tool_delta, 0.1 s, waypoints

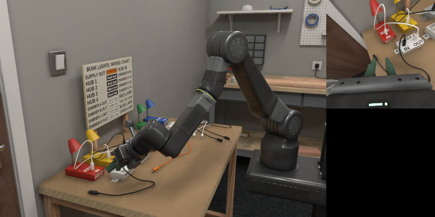R -172 463 899, -63 69 36, 65 21 73, 27. Base. Camera 567, 0 27 96, 100 1 0

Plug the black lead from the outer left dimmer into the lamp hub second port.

R490494514512505475500 B500500500
